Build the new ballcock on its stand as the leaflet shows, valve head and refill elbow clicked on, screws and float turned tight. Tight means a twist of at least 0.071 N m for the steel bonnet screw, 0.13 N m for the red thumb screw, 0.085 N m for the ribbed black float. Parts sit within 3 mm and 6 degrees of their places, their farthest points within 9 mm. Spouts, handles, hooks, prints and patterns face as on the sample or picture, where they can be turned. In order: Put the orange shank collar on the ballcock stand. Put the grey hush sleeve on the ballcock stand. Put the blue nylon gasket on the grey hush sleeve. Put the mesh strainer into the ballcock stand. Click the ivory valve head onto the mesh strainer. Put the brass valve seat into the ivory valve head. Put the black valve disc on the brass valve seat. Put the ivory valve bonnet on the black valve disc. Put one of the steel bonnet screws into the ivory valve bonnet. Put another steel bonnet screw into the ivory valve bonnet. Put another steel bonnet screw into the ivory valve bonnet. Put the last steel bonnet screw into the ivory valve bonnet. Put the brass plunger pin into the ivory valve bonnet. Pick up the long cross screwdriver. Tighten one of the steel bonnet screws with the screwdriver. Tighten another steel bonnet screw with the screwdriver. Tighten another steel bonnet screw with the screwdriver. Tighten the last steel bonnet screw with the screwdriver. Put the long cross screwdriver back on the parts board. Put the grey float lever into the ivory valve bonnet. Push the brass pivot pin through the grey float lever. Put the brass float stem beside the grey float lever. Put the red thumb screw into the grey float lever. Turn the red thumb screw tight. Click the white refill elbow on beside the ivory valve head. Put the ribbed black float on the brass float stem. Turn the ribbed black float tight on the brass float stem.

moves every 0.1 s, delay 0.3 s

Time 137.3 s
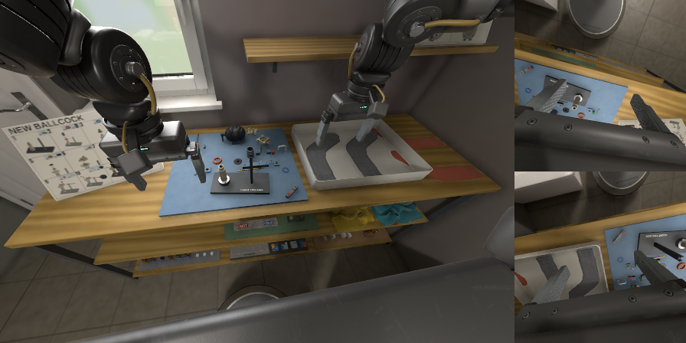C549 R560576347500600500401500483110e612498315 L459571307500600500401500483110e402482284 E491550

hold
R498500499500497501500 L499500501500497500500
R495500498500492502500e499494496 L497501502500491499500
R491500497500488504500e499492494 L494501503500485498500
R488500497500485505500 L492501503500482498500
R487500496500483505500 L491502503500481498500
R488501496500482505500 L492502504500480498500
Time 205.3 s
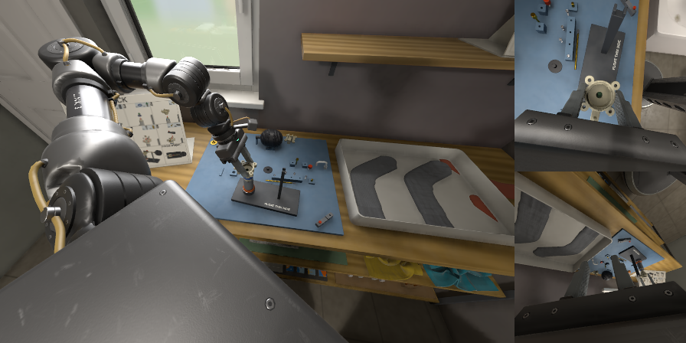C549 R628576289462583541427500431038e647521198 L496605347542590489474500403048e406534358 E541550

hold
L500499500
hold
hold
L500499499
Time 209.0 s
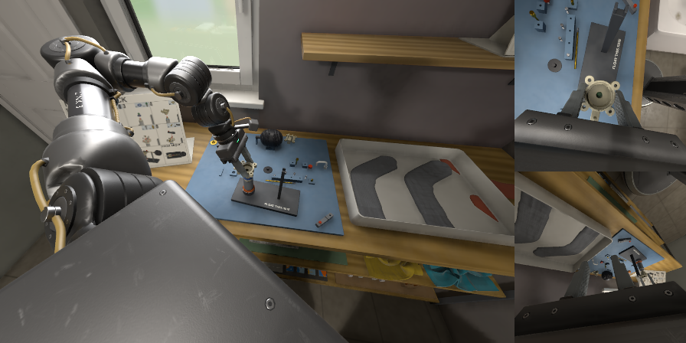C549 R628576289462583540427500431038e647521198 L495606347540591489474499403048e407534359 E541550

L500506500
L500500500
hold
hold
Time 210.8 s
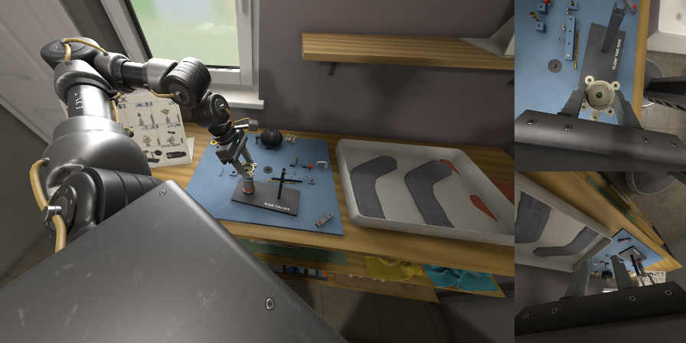C549 R628576289462583541428500431038e647521198 L496606347541591489474500404048e406534359 E541550

hold
hold
hold
hold
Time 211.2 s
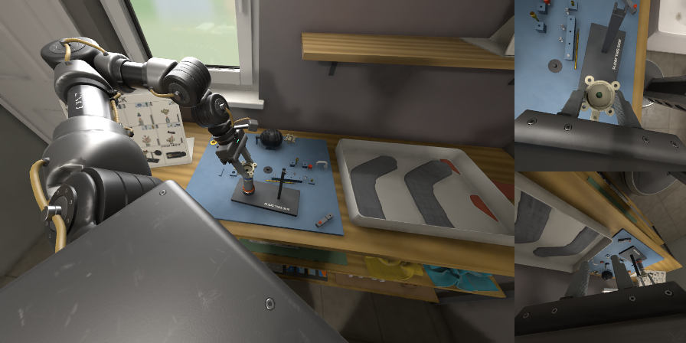C549 R628576289462583540427500431038e646521198 L495606347541591489474500404048e406534359 E541550

L500499500
L500499500500500501500
L500499501
hold
L500501501
L500503500
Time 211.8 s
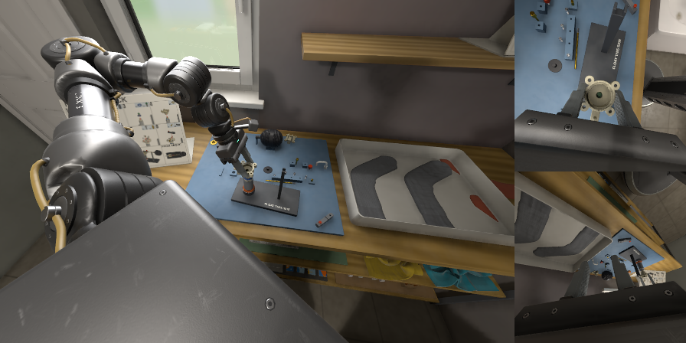C549 R628576289462583540427500431038e647521198 L496606347540591489474500404048e407534359 E541550

L500505500
L500500500
hold
hold
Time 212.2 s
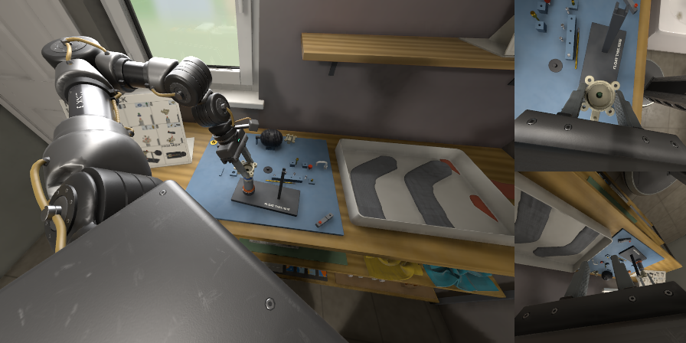C549 R628576289462583541428500431038e647521198 L496606347540591489474500403048e407534359 E541550

hold
hold
hold
hold
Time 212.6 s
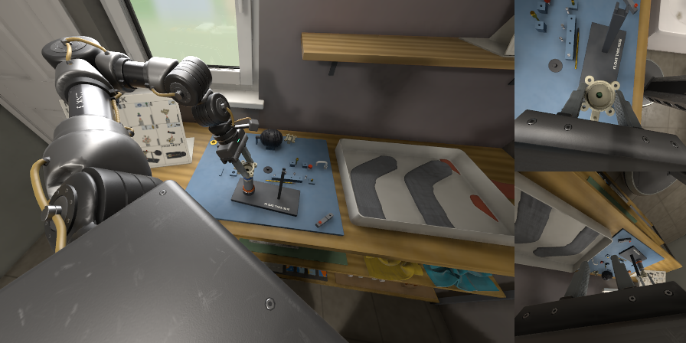C549 R628576289462583540427500431038e646521198 L496606347540591489474500404048e407534359 E541550

hold
L500499500
hold
L500499499499500500500
hold
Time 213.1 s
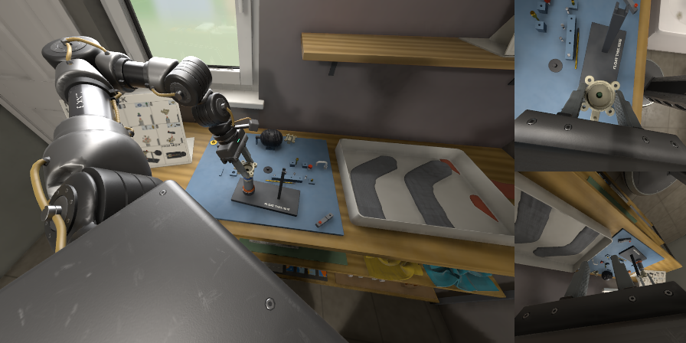C549 R628576289462583540427500431038e647521198 L496606347540591489474500403048e407534359 E541550

L500501500
L500503500
L500505500
L500500500
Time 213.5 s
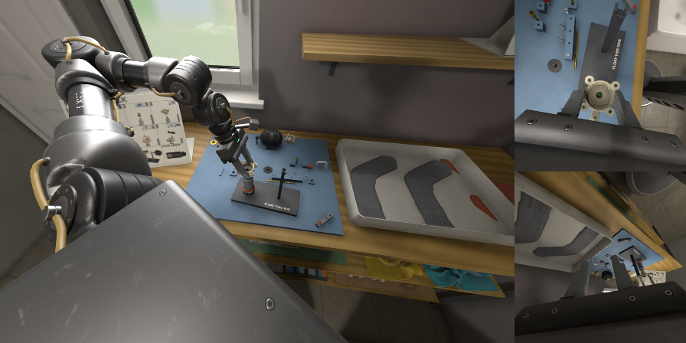C549 R628576289462583540428500431038e647521198 L496606347540591488474499404048e407534359 E541550

hold
hold
hold
hold
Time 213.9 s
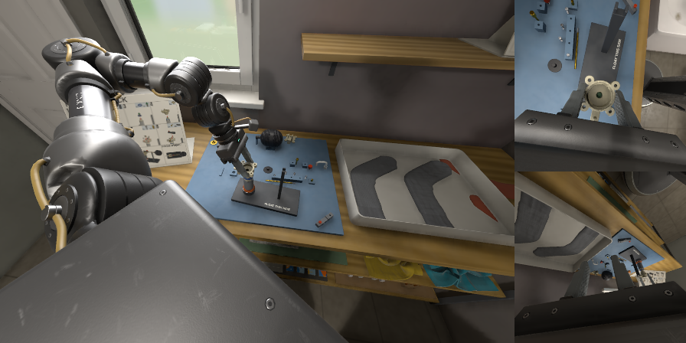C549 R628576289462583541427500431038e647521198 L496606347540591488474499403048e407534359 E541550

hold
hold
L500499500
hold
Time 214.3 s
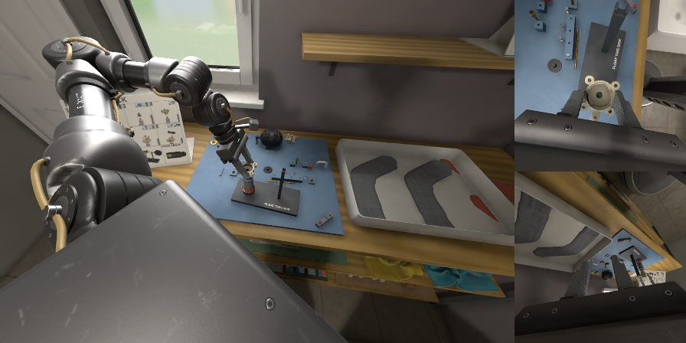C549 R628576289462583541427500431038e647521198 L496606347540591488474499404048e407534359 E541550

L500499499
L500499498
L500500498501500499500
L500502499
L500504500500500500500
L500506500
L500500500500500500500
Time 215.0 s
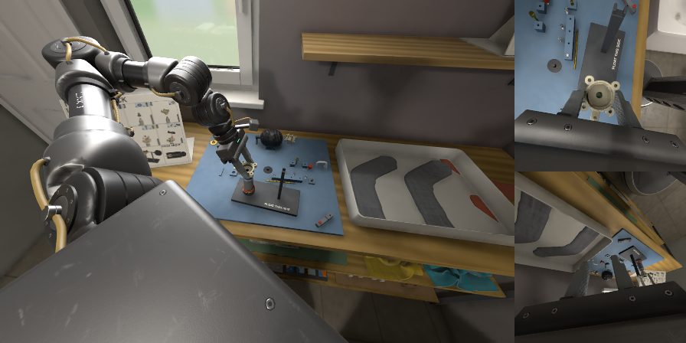C549 R628576289462583540427500431038e647521198 L496606346540591489474500404048e407534359 E541550

hold
hold
hold
hold
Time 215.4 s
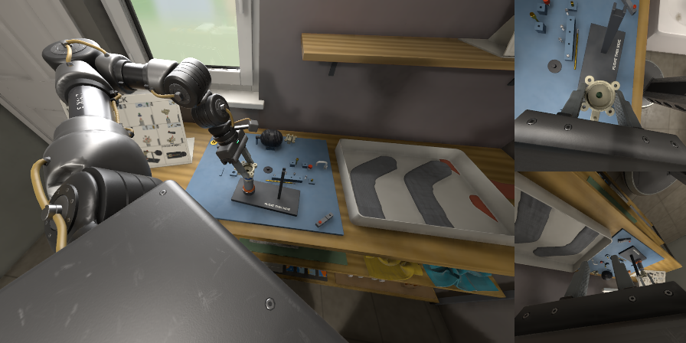C549 R628576289462583541427500431038e647521198 L496606347541590489474500403048e406535359 E541550

hold
hold
L500499500
L500498500
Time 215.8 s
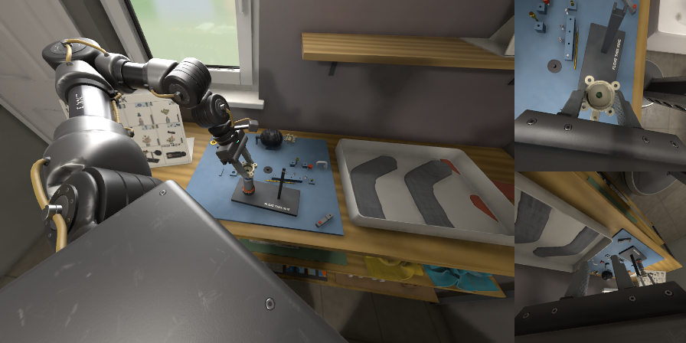C549 R628576289462583540427500431038e647521198 L496606346541591489474500404048e407535359 E541550

L500498501500500501500
L500500501
L500502501
L500504500
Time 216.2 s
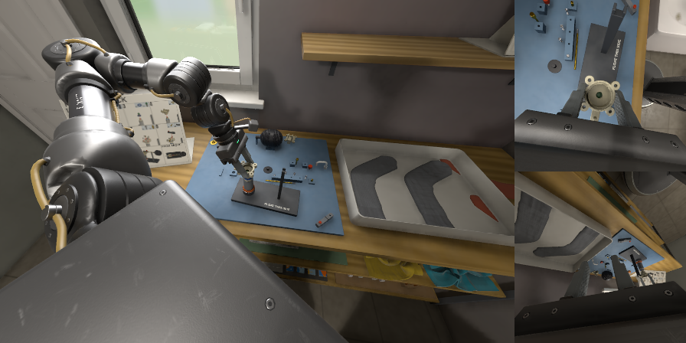C549 R628576289462583540428500431038e647521198 L496606346541591489474500404048e406535359 E541550

L500505500
L500500500
hold
hold
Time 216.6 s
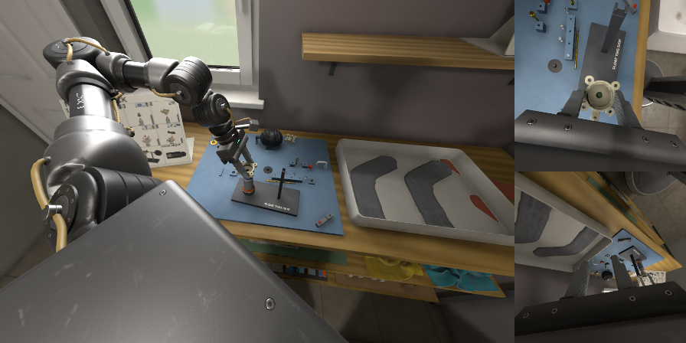C549 R628576289462583541428500431038e647521198 L496606347540591489474500404048e407535359 E541550

hold
hold
hold
hold
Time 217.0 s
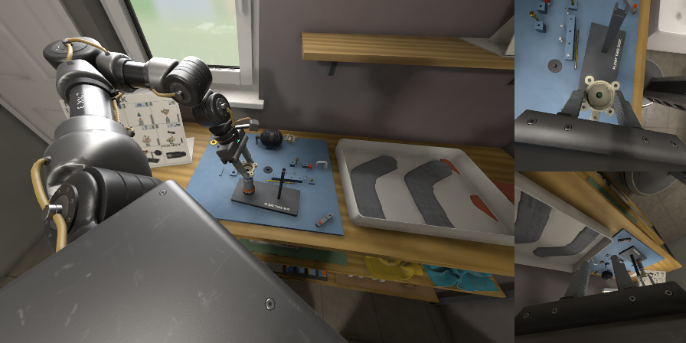C549 R628576289462583540427500431038e646521198 L496606347540591489474500404048e407534359 E541550

L500499500
hold
L499499500
L499500499
L499502499
L500504500
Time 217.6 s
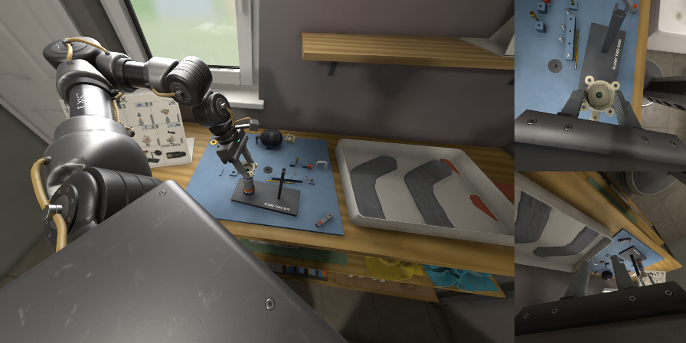C549 R628576289462583540427500431038e647521198 L496606347540591489474500404048e407534359 E541550

L500505500
L500500500
hold
hold
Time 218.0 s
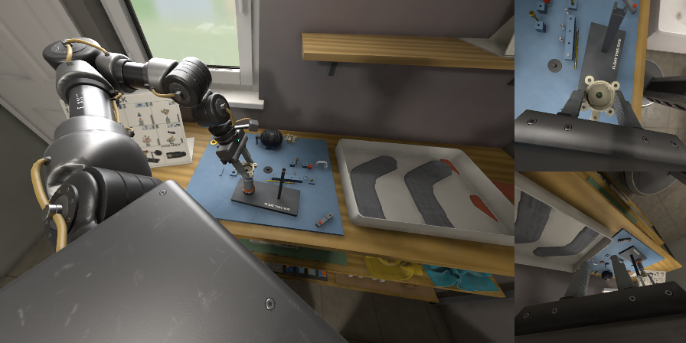C549 R628576289462583541428500431038e647521198 L496606347540591489474500404048e407535359 E541550

hold
hold
hold
hold
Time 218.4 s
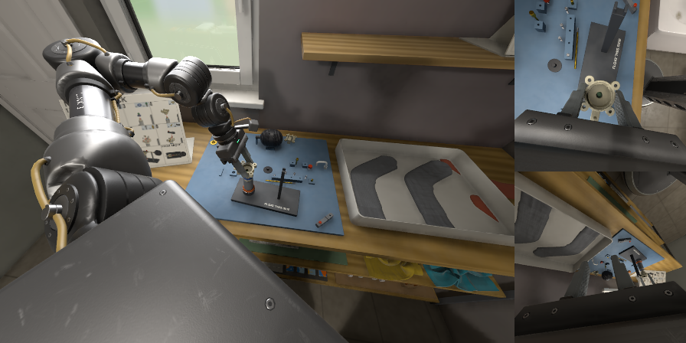C549 R628576289462583540427500431038e646521198 L495606346540591489474500404048e407535359 E541550

L500499500
L500498500499500499500
L501498500
L501499500500499498500
hold
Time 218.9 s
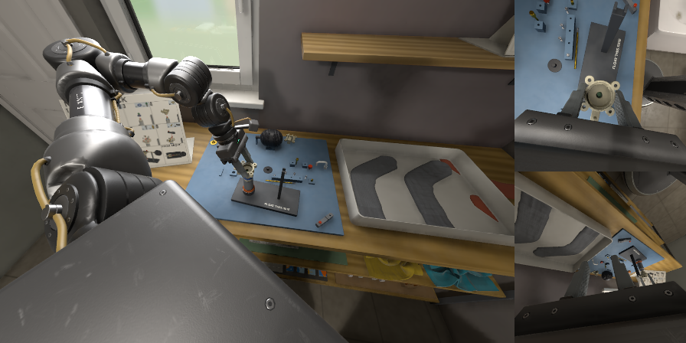C549 R628576289462583540427500431038e647521198 L495606346540591489474500404048e407535359 E541550

L500501500
L500503500
L500505500
L500506500
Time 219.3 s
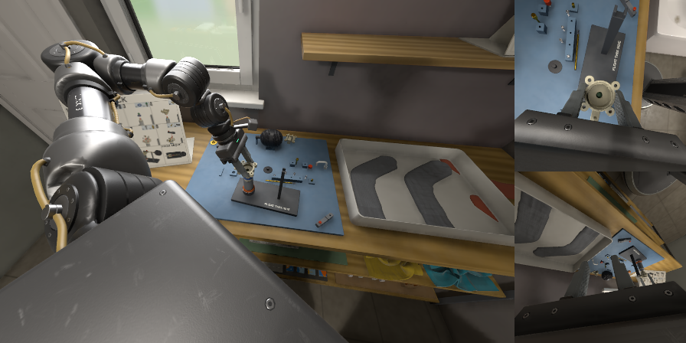C549 R628576289462583540428500431038e647521198 L496605347542590489474500403048e406536358 E541550

L500506499
L500499500
hold
hold
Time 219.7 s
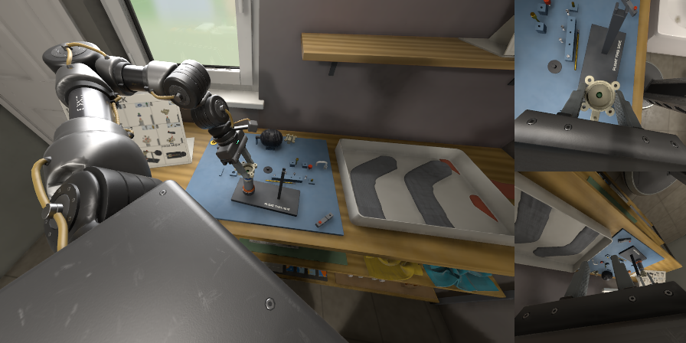C549 R628576289462583541427500431038e647521198 L496607347542590489475500403048e406536359 E541550

hold
hold
hold
hold
L500501499
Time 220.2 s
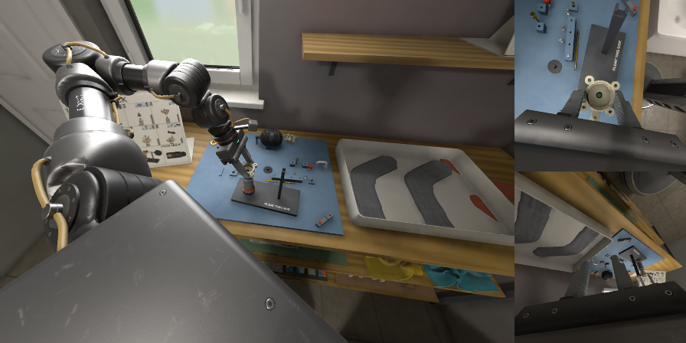C549 R628576289462583541427500431038e647521198 L496606347542590489475500403048e406536359 E541550

hold
L499503499
L499505500
L499507500
L500500500500500500500
hold
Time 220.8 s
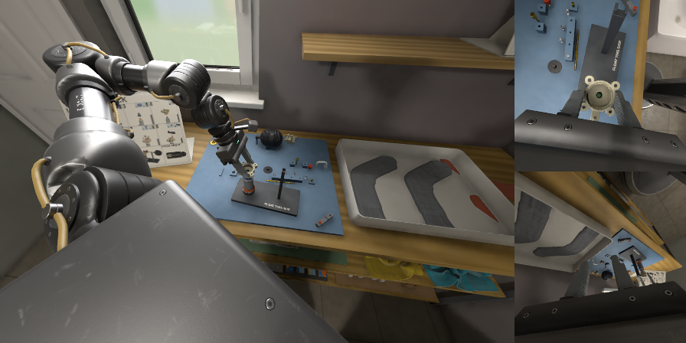C549 R628576289462583541427500431038e647521198 L496606347542590489474500403048e406536359 E541550

hold
hold
hold
hold
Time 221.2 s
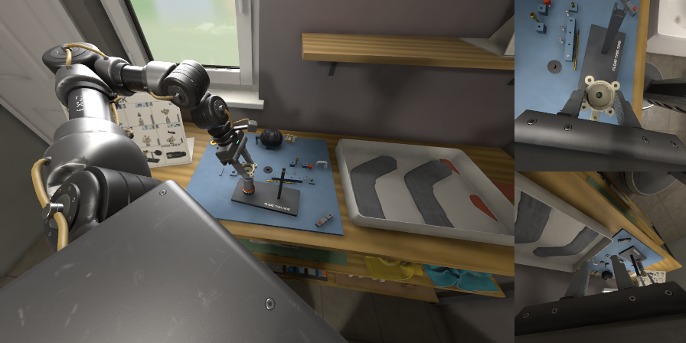C549 R628576289462583541427500431038e647521198 L496606346543590489474500403048e405536358 E541550

hold
L500501501500500501500
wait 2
L499501501500500500500
hold
